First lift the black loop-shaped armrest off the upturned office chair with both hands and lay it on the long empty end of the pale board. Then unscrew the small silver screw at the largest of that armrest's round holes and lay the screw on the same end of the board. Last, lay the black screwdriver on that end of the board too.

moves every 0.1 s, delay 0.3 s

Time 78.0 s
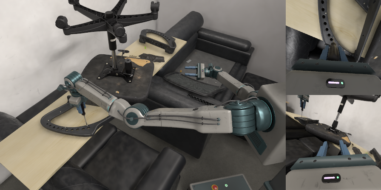C544 R571734554400498506506455589040e663718469 L414723453500600500506500600030e491680406

L502503499500431500500
L502503499500431500500
L502503499500443500500
L502503499500464500500
hold
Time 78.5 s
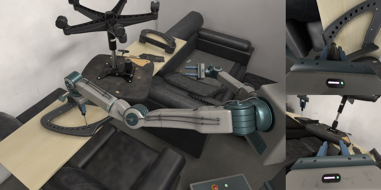C544 R571734554400498506506455589040e662718469 L414723453500600500420500560030e491681406

hold
hold
hold
hold
hold
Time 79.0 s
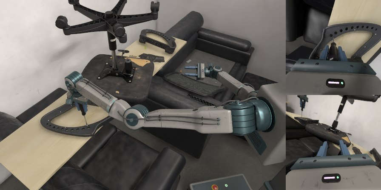C544 R571734554400498506506455589040e662718469 L414723453499600500405500532030e491681405

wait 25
L501489499
L502477500
L506469503499503502500
L512470506497506506500
L519480510495511510500
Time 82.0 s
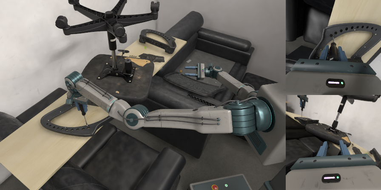C544 R571734554400498506506455589040e663719469 L414722453500600500405500532030e491680406

L524489514494514513500
L526495517493516514500
L527497518493516515500
L527496519493517515500
L528496519493517515500
